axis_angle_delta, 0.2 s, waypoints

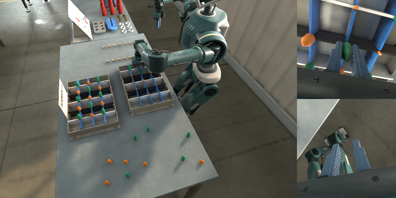R 267 -358 171, 0 0 -100, -38 -93 0, 24. L 412 81 78, 0 0 -100, 97 24 0, 17. Base. Camera 398 1015 898, -3 -65 -76, -100 4 0

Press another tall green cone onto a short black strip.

right position: 0.0 0.0 0.0
left position: 0.0 0.0 0.0; gripper: 0.0
base: 0.0 0.0 0.0
